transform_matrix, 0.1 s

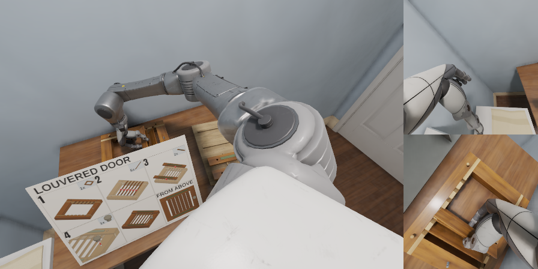R 605 -305 44, -38 -58 -72, 41 60 -69, 17, tips 15 27 134, 17 73 135, 7 48 67, -11 46 60. L 582 305 579, 0 0 -100, -100 0 0, 104, tips 9 10 133, 25 -112 135, 6 -113 135, -11 -113 131. Base. Head -54 50. Camera 101 -62 690, 38 -52 -77, -81 -59 0
right matrix: -0.830 0.408 -0.381 0.605 0.558 0.597 -0.576 -0.305 -0.008 -0.690 -0.723 0.044; gripper: 0.017; thumb: 0.015 0.027 0.134; index: 0.017 0.073 0.135; middle: 0.007 0.048 0.067; ring: -0.011 0.046 0.060
left matrix: 0.000 -1.000 -0.002 0.582 -1.000 0.000 0.000 0.305 0.000 0.002 -1.000 0.579; gripper: 0.104; thumb: 0.009 0.010 0.133; index: 0.025 -0.112 0.135; middle: 0.006 -0.113 0.135; ring: -0.011 -0.113 0.131
base: 0.000 0.000 0.000
head: -0.941 0.870

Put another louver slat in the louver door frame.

right matrix: -0.831 0.407 -0.379 0.609 0.556 0.599 -0.576 -0.300 -0.008 -0.690 -0.724 0.037; gripper: 0.002; thumb: 0.016 0.039 0.132; index: 0.018 0.063 0.133; middle: 0.007 0.048 0.068; ring: -0.011 0.046 0.061
left matrix: 0.000 -1.000 -0.001 0.583 -1.000 0.000 0.000 0.305 0.000 0.001 -1.000 0.578
head: -0.939 0.869
